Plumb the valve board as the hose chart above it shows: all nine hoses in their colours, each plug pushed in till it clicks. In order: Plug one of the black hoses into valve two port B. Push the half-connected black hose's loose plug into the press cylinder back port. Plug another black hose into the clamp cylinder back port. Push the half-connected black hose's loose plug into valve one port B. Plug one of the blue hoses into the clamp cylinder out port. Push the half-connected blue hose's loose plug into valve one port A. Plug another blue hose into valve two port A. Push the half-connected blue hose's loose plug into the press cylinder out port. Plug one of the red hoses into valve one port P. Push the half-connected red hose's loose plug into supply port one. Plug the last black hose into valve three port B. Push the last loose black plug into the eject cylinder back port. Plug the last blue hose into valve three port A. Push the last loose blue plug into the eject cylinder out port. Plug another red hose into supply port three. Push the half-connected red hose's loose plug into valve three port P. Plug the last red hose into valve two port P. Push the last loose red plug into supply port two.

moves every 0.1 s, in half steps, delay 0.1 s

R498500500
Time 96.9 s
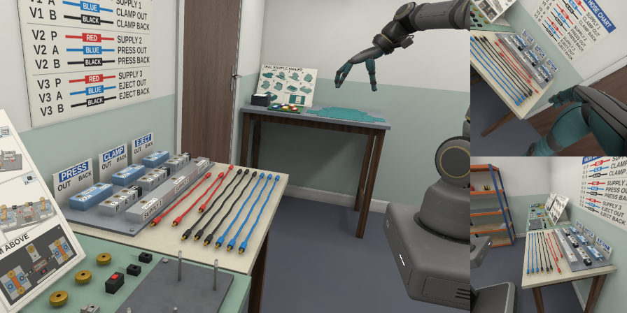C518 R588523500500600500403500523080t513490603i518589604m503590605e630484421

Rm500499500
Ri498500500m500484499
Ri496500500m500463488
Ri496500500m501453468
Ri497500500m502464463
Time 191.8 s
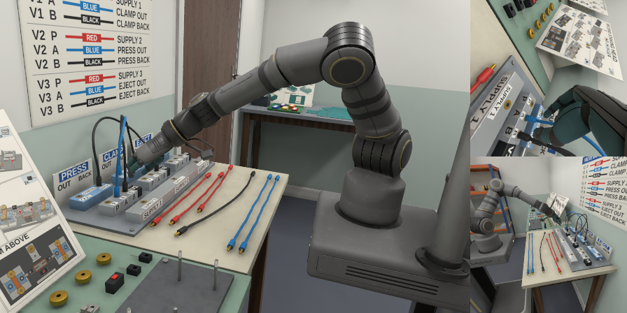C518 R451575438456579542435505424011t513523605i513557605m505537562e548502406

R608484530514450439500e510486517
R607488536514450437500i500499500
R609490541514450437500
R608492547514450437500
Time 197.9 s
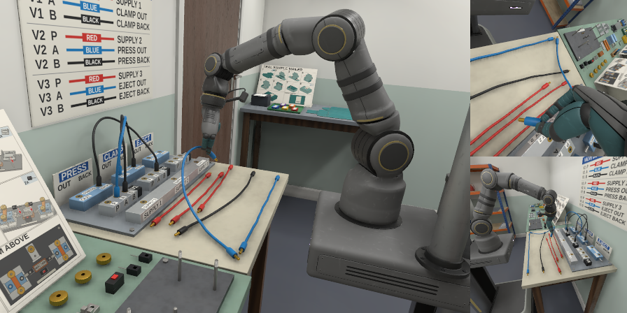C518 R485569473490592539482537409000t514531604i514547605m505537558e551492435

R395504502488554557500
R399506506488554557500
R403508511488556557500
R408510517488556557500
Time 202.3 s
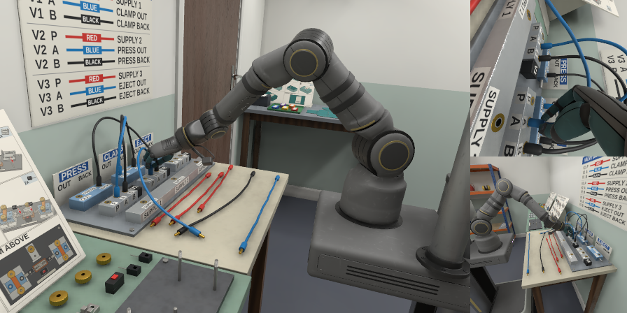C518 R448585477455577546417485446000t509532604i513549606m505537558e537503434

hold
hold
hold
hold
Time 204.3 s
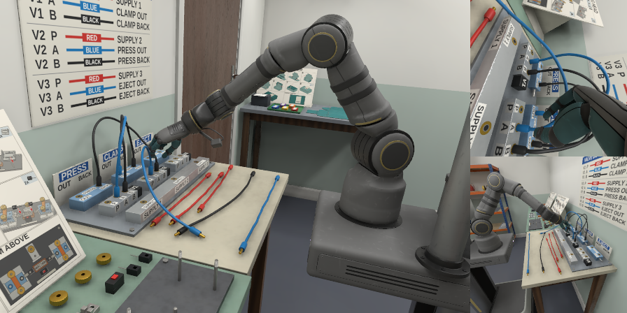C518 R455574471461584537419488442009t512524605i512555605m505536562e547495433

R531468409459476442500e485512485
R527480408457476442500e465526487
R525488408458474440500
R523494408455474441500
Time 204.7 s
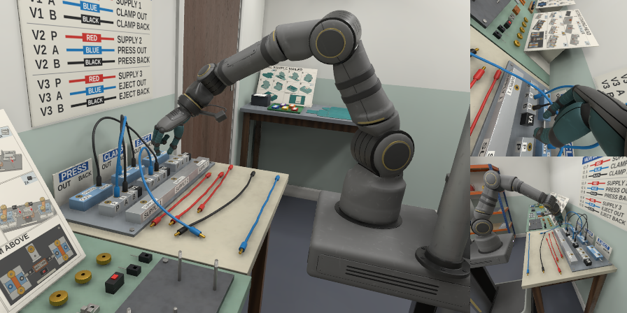C518 R461567456483598513426496433009t512524604i513555605m505536562e548494431

R525500410455474441500
R525508410455474443500
R528516414455474443500
R530524419455474443500
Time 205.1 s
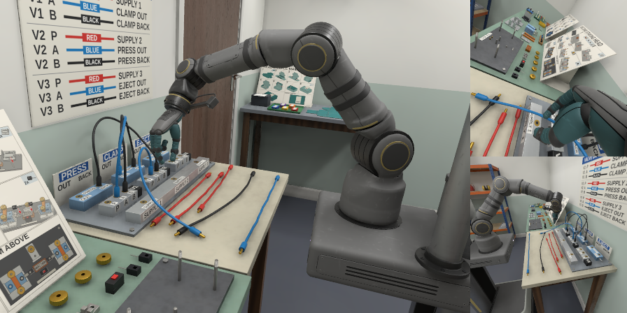C518 R465567440515598489436501424010t512524604i513555605m505536562e540501431

R535544425455474443500
R539564431457474448500
R538590443466480459500e447578505
R532606459477486472500e458572498
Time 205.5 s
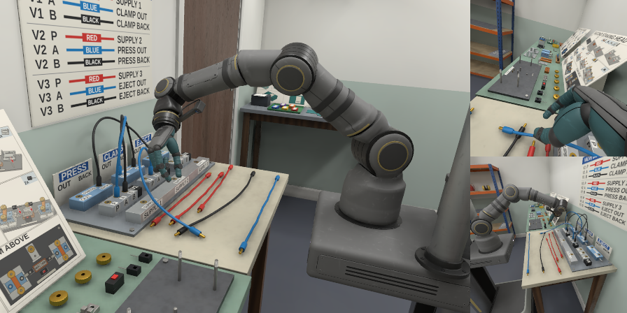C518 R472572427546584471448500415010t512524604i513555605m505536562e530512434

R525602474
R515582485
R509552493
R504526498
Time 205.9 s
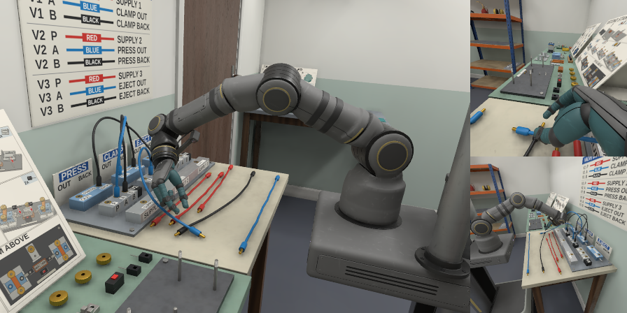C518 R476588421558574466453497412010t512524604i513555605m505536562e524522434

hold
hold
hold
hold
R513508493505498513500
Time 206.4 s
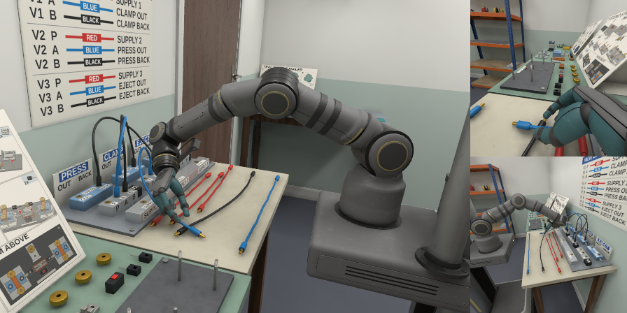C518 R477591421558574466453497412010t512524604i513555605m505536562e524523434

R525518486510496523500
R530524485512496521500
R527524489t500503500i500497500
R519520494t500505500i500495500
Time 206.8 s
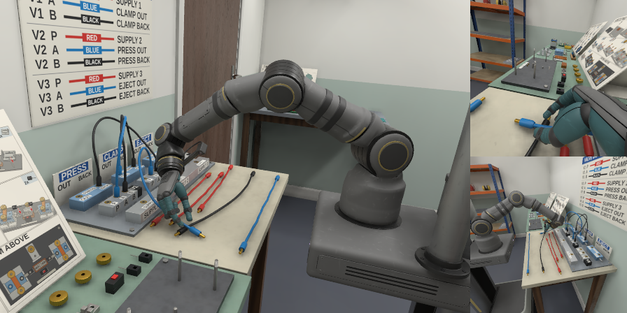C518 R479594419551580470454496411010t512524604i513555605m505536562e526519431

R513516495t500505500i500495500
R506510497500500502500t500505500i501494500
Rt500504500i501494500
Rt500504500i501494500
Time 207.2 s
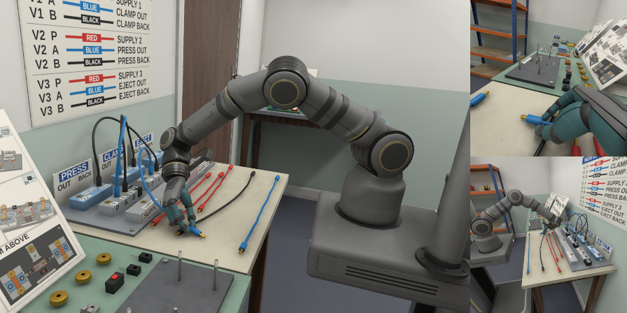C518 R482597418550582472455497411002t513529604i513550606m505536562e527517430

R500502502t500501499i500498499
R500500502t501508498i501491497m500500499
R500498502t501511497i502489496m500500497
R500492502
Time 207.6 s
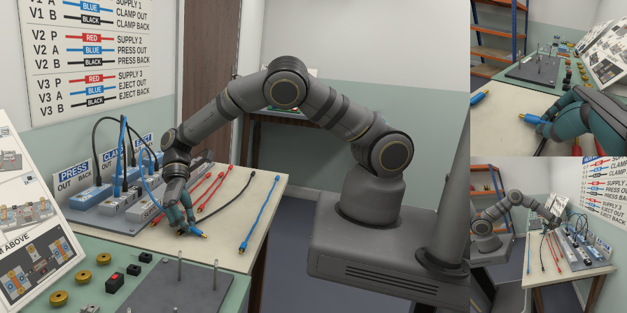C518 R482597418549582472455497411000t513530604i514547605m505536562e527517430

R500480502t501510497m500500497
R498450502t501509497m500500497
R492416501504502502500e527458491
R476384502513508511500m500500497e542440484
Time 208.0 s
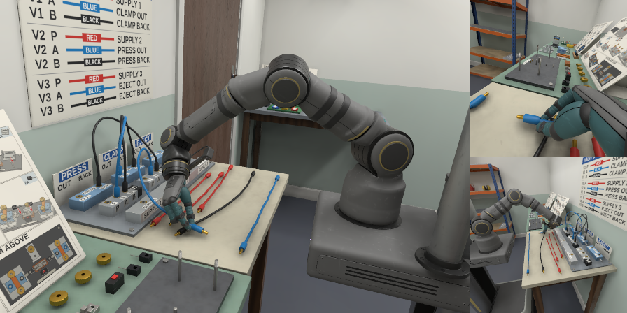C518 R481594418549582472454497411000t513532604i514546606m505536558e528516430

R454366502522516520500e552434481
R427374503531524531500t501511496i502488495m500500497e550442479
R407394507539528538500t501509497i501490497
R392420512544532542500
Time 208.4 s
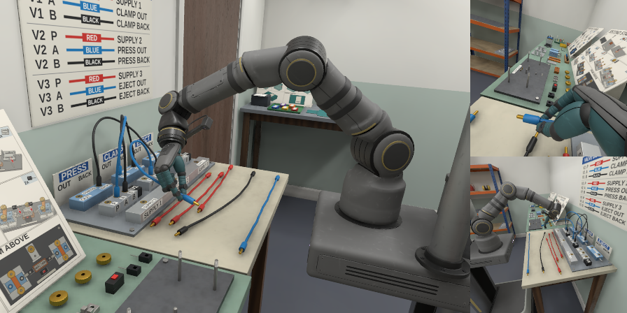C518 R475576418540589478448501414000t513532604i514546606m505536555e535506427

R386444515548534545500t501510497i501489496m500501499
R383462521550536547500t501512496i502488495m500501499
R383476523550536549500t500508497i501493497m500501500
R385488527550534549500m500500502
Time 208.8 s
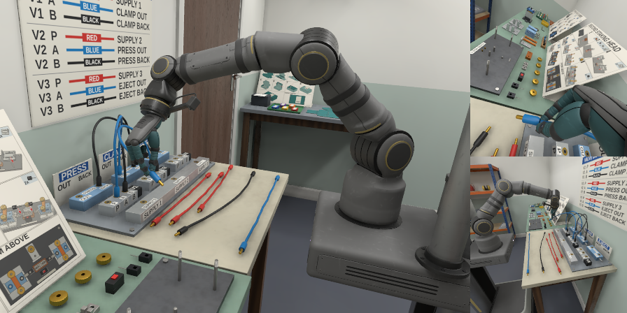C518 R457566421516599497433508426000t513532605i514545606m505537553e538503423

R387496529550534549500t501508498m500500503e489528451
R390502534550534549500i501492498m500499503
R394508534552536549500t501509497i502490497
R400514535552536549500t501508497i502491497m500500501
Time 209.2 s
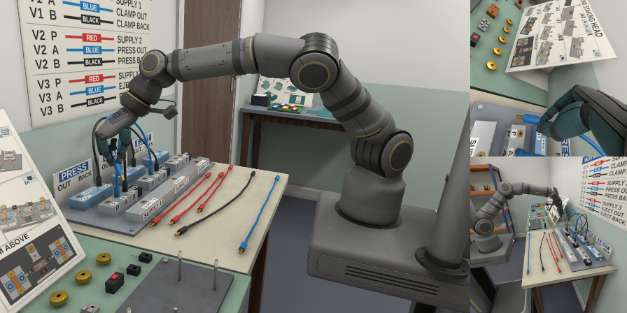C518 R438564427492597523418507443000t512532605i514546606m505537556e537507416

R406522533552534547500
R419536530548532545500i501492497m500500501
R431550526542526540500
R454558516529518529500
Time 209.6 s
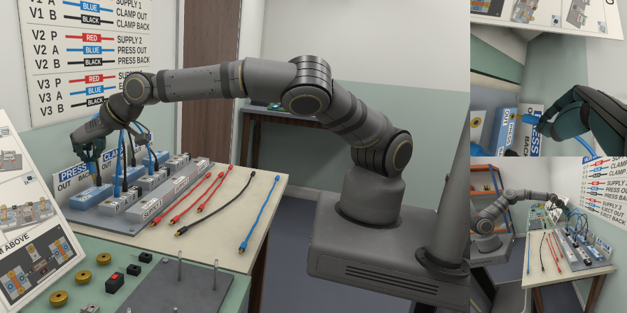C518 R422567433477583551408499462000t513531605i514545606m505537557e532518407

R473556507518508518500
R490542503t501509498
hold
Rm500500499
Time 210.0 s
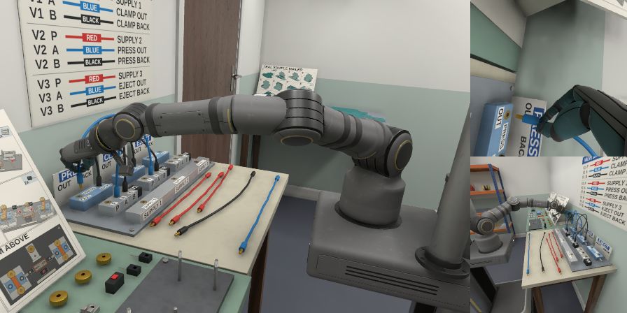C518 R416575435472572563406492468000t513531605i514545606m505537558e529530402

hold
Rm500500498
hold
hold
hold
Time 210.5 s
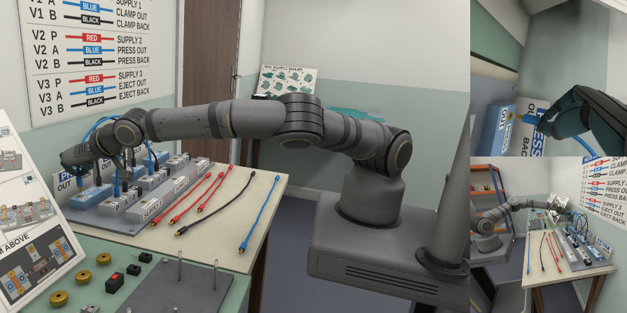C518 R416576435472571564406491468000t512532605i514545606m505537556e529531402

R502498504
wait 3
R498510504
R495520508
R493522509
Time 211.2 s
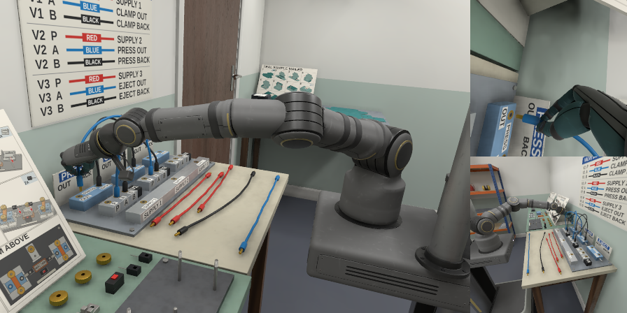C518 R416576436472571564406491468000t512532605i514546606m505537556e529531402

R493518507
R493512507
R493510507
R491508507
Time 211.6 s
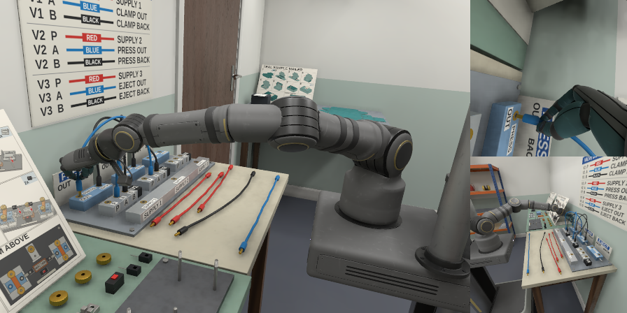C518 R415580437472571564406491468000t512532605i514546606m505537556e528533403

R491508507
R495506506
R500506502
R502504500
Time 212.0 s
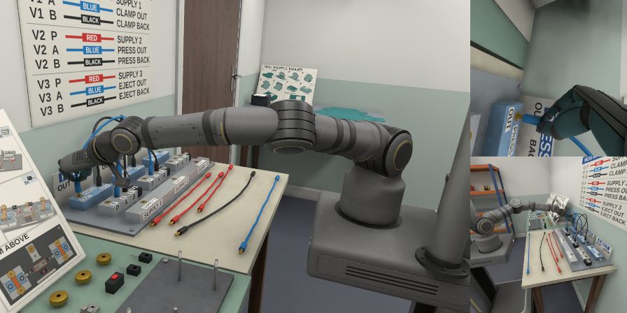C518 R413581438472571564406491468000t512532605i514545606m505537556e527535404

hold
Rt501510497i501490497m500501499
Ri502489496
Rt501511496i502488496
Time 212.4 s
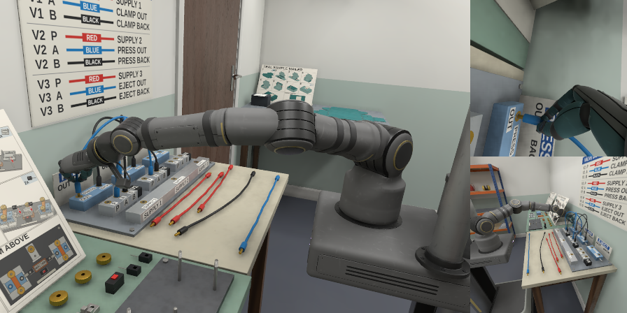C518 R414581437472571564406491468000t512532605i514546606m505537555e527535404

Rt501509497i501491497m500500501
R502506500502500502500i501491497m500499502
R506510497505500507500
R509514495509500507500m500500502
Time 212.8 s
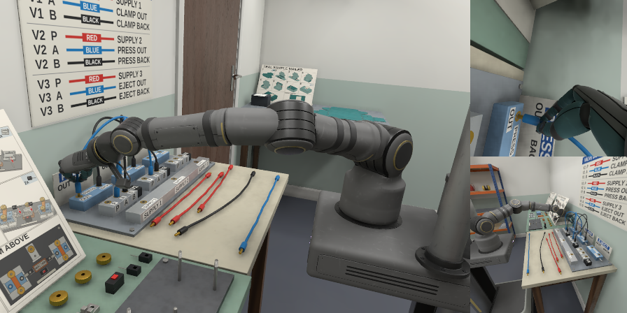C518 R414581437471571564406491468000t512531605i514545606m505537556e527535404

R508518497
R506520499m500500501
R504522500
R504524500t502511496i502490496
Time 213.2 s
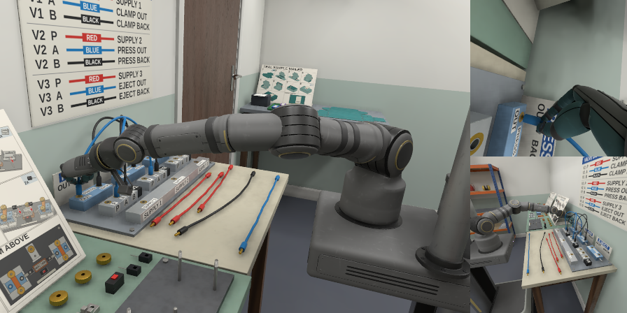C518 R415583437469568567406489467000t512532605i514545606m505537558e528536401

R504528502t502512496i502488495
R504526502
R502524502t504512496i503484494m500500499
Rt504513496i503483494m500500498
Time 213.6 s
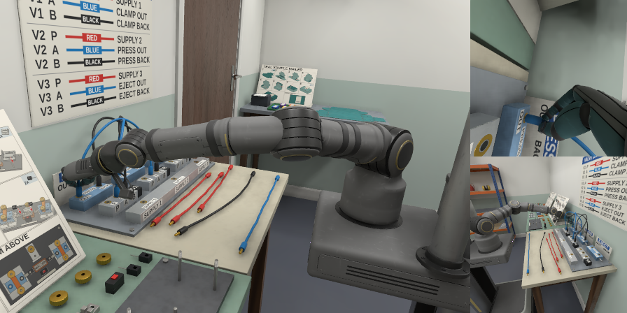C518 R415584436469567567406489467000t510534604i513548606m505537558e529537400

Rt504514495i503481493
hold
Rt505515494i504479491m500501498
R502516502498502498500t504516493i501478490
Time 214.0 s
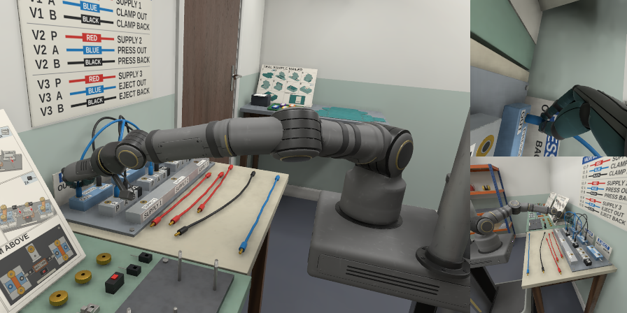C518 R415584436468567567406489467000t510535604i516548607m505537556e529537400

R502510502t504517493i502477490
R502502504t506518493i505476490m500500499
R502496502
R502492502m500500499
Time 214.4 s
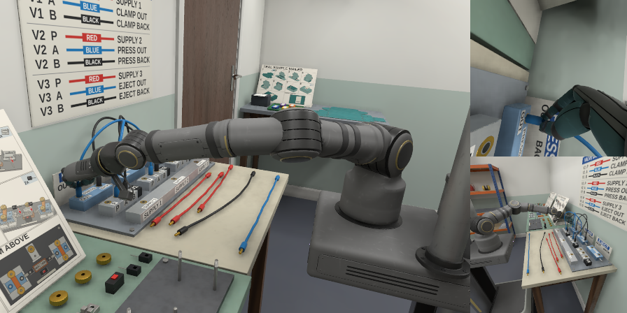C518 R415584436469567567406488468000t509536604i514548607m505538554e529537400

R502492504m500500499
R502492502
Rt504511495i503484493m500500501
R506486501t504498499i501498498m500499506
